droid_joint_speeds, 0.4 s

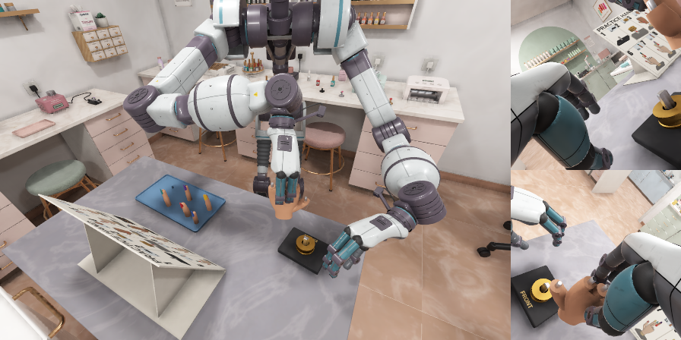R joints 88 27 -76 114 35 -98 75, 663 41 202, 0 -7 -100, 100 2 0, 21, tips 21 37 153, 33 78 154, 9 78 155. L joints 43 31 -16 88 89 -51 -58, 789 188 81, 34 -44 -83, -47 68 -56, 60, tips 21 -18 153, 30 -98 155, 6 -98 155. Torso joints 500. Base. Camera 1125 47 646, -77 -13 -62, -13 99 -6

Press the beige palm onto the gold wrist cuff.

[0.01, -0.43, 0.01, -0.48, -0.11, -0.39, 0.50, 0.95, 0.000, 0.000, 0.000, 0.000, 0.000, 0.000, 0.000, 0.000, 0.000, 0.00, 0.00, 0.00, 0.00, 0.00, 0.00, 0.00, 0.50, 0.000, 0.000, 0.000, 0.000, 0.000, 0.000, 0.000, 0.000, 0.000, 0.000, 0.000, 0.000, 0.000]
